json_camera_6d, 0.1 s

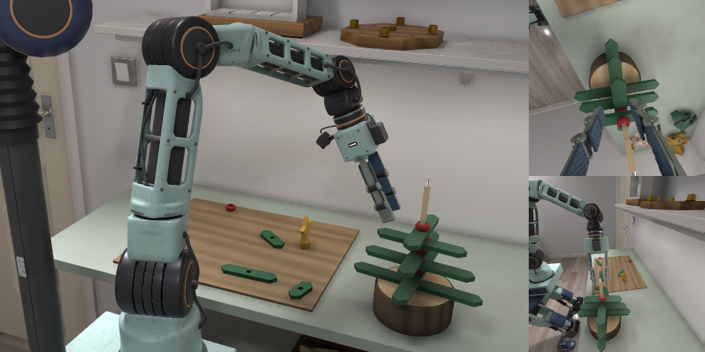R 247 60 1209, 42 89 18, 38 -35 86, 44. Base. Camera 746, 2 -93 -38
{"arm": {"position": [0.247, 0.060, 1.209], "rotation": [-0.827, 0.287, 0.484, 0.379, -0.351, 0.856], "gripper": 0.044}, "base": [0.000, 0.000, 0.000]}

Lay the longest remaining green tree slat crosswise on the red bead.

{"arm": {"position": [0.199, 0.061, 1.229], "rotation": [-0.855, 0.225, 0.467, 0.379, -0.343, 0.860], "gripper": 0.044}, "base": [0.000, 0.000, 0.000]}
